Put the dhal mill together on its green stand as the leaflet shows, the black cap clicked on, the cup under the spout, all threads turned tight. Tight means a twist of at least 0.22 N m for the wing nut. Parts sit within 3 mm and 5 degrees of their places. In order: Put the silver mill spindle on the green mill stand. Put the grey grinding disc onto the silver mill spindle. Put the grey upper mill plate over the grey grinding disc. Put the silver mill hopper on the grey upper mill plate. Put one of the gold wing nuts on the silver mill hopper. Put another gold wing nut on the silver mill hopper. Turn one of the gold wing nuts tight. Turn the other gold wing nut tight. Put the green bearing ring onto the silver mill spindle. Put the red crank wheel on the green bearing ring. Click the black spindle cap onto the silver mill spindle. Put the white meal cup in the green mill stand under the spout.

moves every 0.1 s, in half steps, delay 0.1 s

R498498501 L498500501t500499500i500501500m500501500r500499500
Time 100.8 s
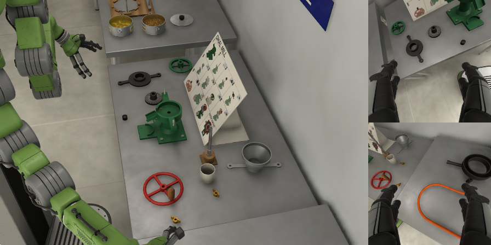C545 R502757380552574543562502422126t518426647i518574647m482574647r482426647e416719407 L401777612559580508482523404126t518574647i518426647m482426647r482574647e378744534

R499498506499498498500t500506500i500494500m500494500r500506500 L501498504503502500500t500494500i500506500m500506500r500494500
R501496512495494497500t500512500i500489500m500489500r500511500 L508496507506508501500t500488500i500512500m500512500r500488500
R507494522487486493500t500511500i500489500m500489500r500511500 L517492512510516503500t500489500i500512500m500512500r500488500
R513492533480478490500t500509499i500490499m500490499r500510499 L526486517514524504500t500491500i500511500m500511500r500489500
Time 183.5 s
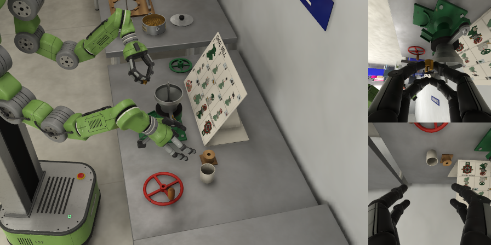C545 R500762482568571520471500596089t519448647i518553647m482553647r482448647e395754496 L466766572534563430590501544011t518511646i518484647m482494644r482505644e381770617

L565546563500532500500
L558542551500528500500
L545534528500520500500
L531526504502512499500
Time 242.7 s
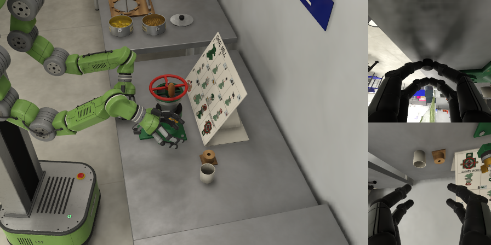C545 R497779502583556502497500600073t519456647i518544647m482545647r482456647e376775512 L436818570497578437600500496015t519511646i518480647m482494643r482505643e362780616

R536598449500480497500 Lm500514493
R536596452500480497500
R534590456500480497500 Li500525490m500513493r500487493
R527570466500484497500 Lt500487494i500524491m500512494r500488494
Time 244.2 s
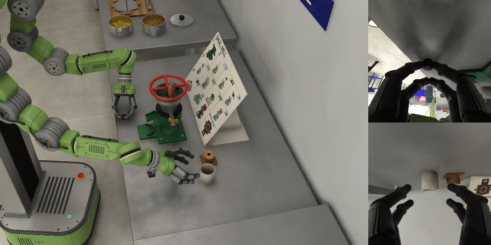C545 R507805489582554518479500598073t519456647i518544647m482545647r482456647e383775504 L436818570497578437600500496015t519511646i518480647m482493644r482505644e362780616

Lr500493496
hold
L498498501i500517495m500506497r500494497
L498488501
L500468500r500493497
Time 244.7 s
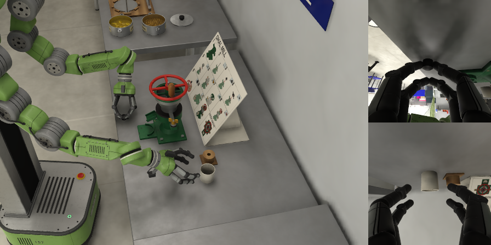C545 R507805489582554518479500598073t519456647i518544647m482545647r482456647e383776504 L436817570497578437600500496015t519512646i518480647m482493644r482505644e362780616

L502444499499498498500t500493497i500512496m500502499r500498499
L503426498500496500500t500496498i500508498m500498501r500502501
L505414496500492500500
L511408494500490500500t500494497i500509497m500501499r500499499
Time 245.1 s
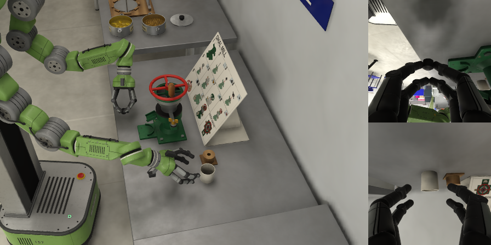C545 R507805489582554518479500598073t519456647i518544647m482545647r482456647e383776504 L438803569500578437600499499016t519513647i518480647m482492644r482507644e364776615

L514404492498488501500t500491496i500512496m500504498r500495498
L517398492498486501500t500492497m500503499r500496499
L517396492500484500500t500493497i500511496r500498499
L518394491500484500500r500498499
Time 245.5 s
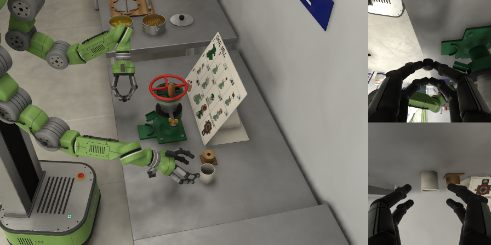C545 R507805489582554518479500598073t519456647i518544647m482545647r482456647e383776504 L441783568506578437600500509016t519512646i518480647m482492644r482506644e368768615

L520394490498484501500i500511497
L525398490498484501500
L533406490500484500500
L540414489500484500500
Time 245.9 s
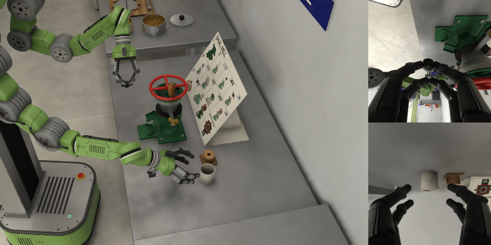C545 R507805489582554518479500598073t519456647i518544647m482545647r482456647e383776504 L448760565513578439598500522016t519512646i518480647m482492644r482506644e376758613

Re502498499 L546424487499484498500e553460486
L553440486499484498500t500492497i500512496m500503499r500497499e554466488
L560454486499484498500t500491496i500514495m500505498r500495498e557472485
L566466484499486498500t500489496i500516495m500507497r500493497
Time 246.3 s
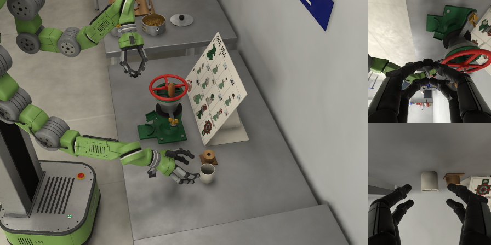C545 R507805489582554518479500598073t519456647i518544647m482545647r482456647e383775504 L460749562520578440595501532016t519512646i518481647m482493644r482505644e387749610

L575478482499486498500t500488495i500517494m500508496r500492496
L583488483500484497500t500487494i500519493m500510495r500490495
L590496482500484497500t500487494i500520492m500510495
L586504483499486498500i500519493
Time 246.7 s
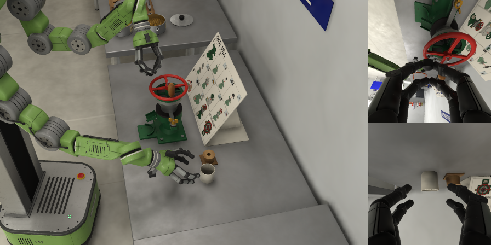C545 R507805489582554518479500598073t519456647i518544647m482545647r482456647e383775504 L475747559524578442592501540015t519511646i518481647m482493643r482505643e399744607

L573510486499488498500t500488495m500509496
L551514490500490497500
L526514495
L509510498499496496500
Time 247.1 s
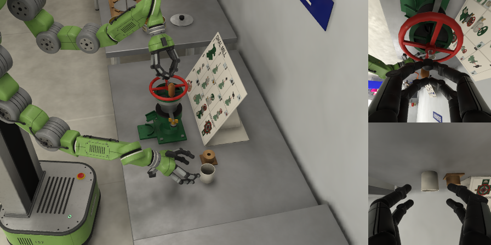C545 R508805489582554518479500598073t519456647i518544647m482545647r482456647e383775504 L487749556528578444589501545015t519512646i518481647m482493643r482505643e406742605

Lt500490495i500516494m500506497r500494497
Lt500494497i500510497m500501500r500499500
Lt500495498i500508498m500499501r500501501
Lt500494498i500509498m500501500r500499500
L498500501t500493497i500510497m500502499r500498499
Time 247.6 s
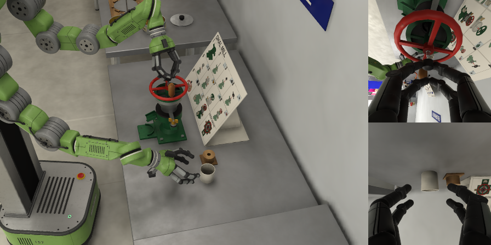C545 R507805489582554518479500598073t519456647i518544647m482545647r482456647e383775504 L488750556529577444589500546016t519512646i518480647m482492644r482506644e405743605

L497502502
L497504502498500501500i500510497
L497506502m500501499r500499499
L498508504500500503500
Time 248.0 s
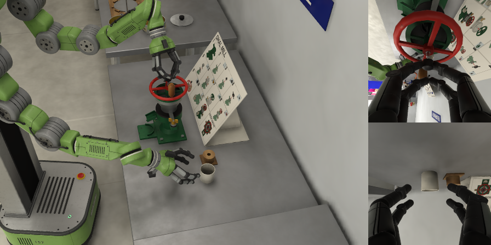C545 R507805489582554518479500598073t519456647i518544647m482545647r482456647e383775504 L488751556529577443589501546016t519512646i518480647m482492644r482506644e405744605

L497512502
L497514502
L497514502t500493497i500511496m500503499r500497499
L497512502i500512496
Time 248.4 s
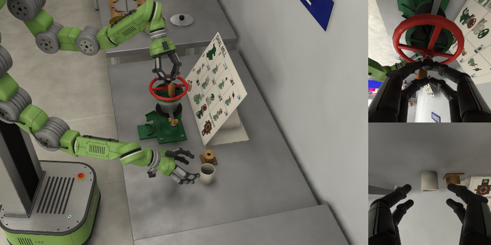C545 R507805489582554518479500598073t519456647i518544647m482545647r482456647e383775504 L488753556528578444589502546016t519512646i518480647m482492644r482506644e405745605

L498510501
L498506501t500492497
hold
hold
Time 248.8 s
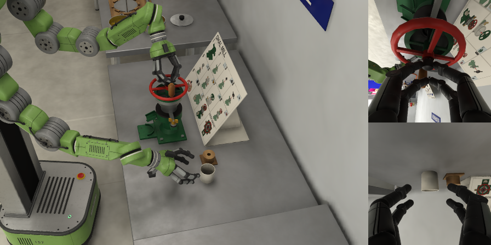C545 R507805489582554518479500598073t519456647i518544647m482545647r482456647e383775504 L488755556528578443589502546016t519512646i518480647m482492644r482506644e405746605

hold
L497500502
L497504502
L497508502
L497512502t500493497i500511496m500502499r500498499
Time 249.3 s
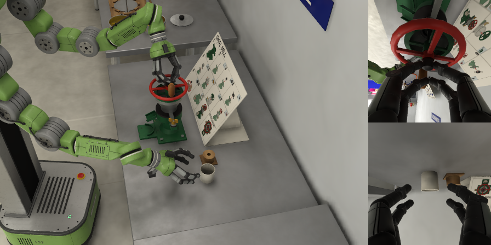C545 R507805489582554518479500598073t519456647i518544647m482545647r482456647e383775504 L487756556528577443589501546015t519512646i518480647m482492644r482506644e404746605

L497516502t500492496i500513496m500504498r500496498
L498518501t500490495i500515495m500506497r500494497
L498520501t500488495i500518494m500509496r500491496
L498518501t500485493i500523491m500514493r500486493
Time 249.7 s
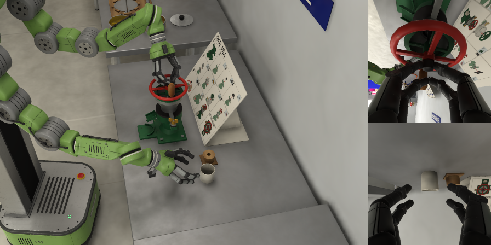C545 R507805489582554518479500598073t519456647i518544647m482545647r482456647e383775504 L487757556529577443589501546015t518511645i518481647m482493643r482505643e404747605

L497518502t501482492i500528488m500518491r500482490
Lt501481491i500530487m500519490r500481489
Li500529487
Lr500482490
Lt501482491i500528488m500517491r500483490
L498512501
L498508501
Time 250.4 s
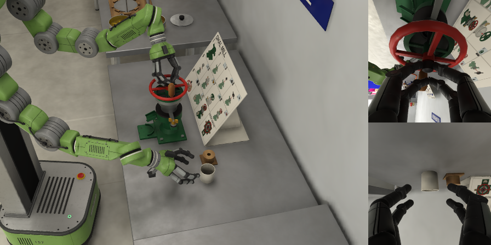C545 R507805489582554518479500598073t519456647i518544647m482545647r482456647e383775504 L487757556529577443589501546014t518511645i518481646m482494643r482504643e404747605

L498500501
L497492502
L497490502
L497488502t500485494i499524491m500513494r500487494
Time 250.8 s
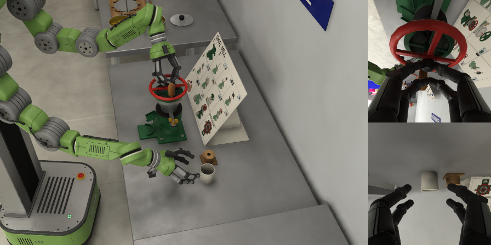C545 R508805489582554518479500598073t519456647i518544647m482545647r482456647e383775504 L487756556528578444589502546014t519511645i518481647m482494643r482504643e404747605

L497488502t500483492i499526489m500515492r500485492
Li499527488m500516491r500484491
Lt500484492i499525489m500514493r500485492
Lt499485493i499524490m500513494r500487493
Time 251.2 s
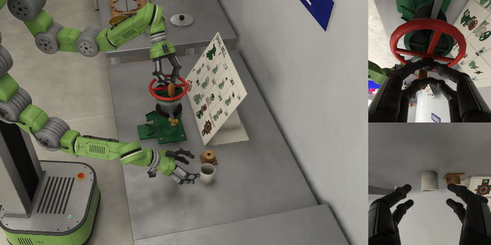C545 R508805489582554518479500598073t519456647i518544647m482545647r482456647e383775504 L488756556528578444589502546014t519511646i518481647m482494643r482505643e404746605

Lt500489495i499518494m500509496r500491496
Lt500496499i500506499m500503499r500497499
Lt500501500i500499500m500500499r500501500
Lm500499500
Lt500501499i500499499m500499499r500501499
